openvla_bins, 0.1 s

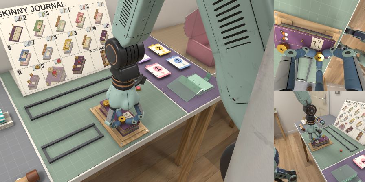R -46 95 720, -7 77 64, 37 61 -70, 20, tips 0 -18 133, 15 9 134, -16 9 134. Base. Camera 582, 7 -77 -64

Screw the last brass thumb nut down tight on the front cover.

128 128 128 128 128 128 9 128 129 127 126 127 127 129 128 127 128 128 128
